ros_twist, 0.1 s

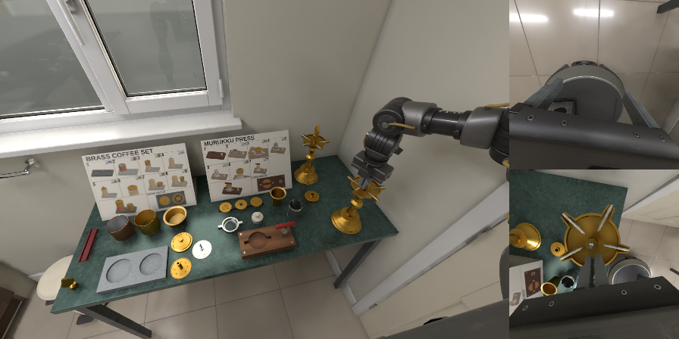R 536 -510 1070, 6 -14 -99, -92 -38 0, 4. L 15 311 522, 11 -2 -99, 97 -21 11, 110. Base. Camera 131 -18 1622, 71 -16 -69, -22 -98 0

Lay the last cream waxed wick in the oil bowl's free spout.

right_twist: {linear: {x: 0.000, y: -0.001, z: -0.043}, angular: {x: 0.03, y: -0.02, z: -0.14}}
right_gripper: {position: 0.000}
left_twist: {linear: {x: 0.000, y: 0.000, z: 0.000}, angular: {x: 0.00, y: 0.00, z: 0.00}}
left_gripper: {position: 0.110}
cmd_vel: {linear: {x: 0.000, y: 0.000}, angular: {z: 0.00}}
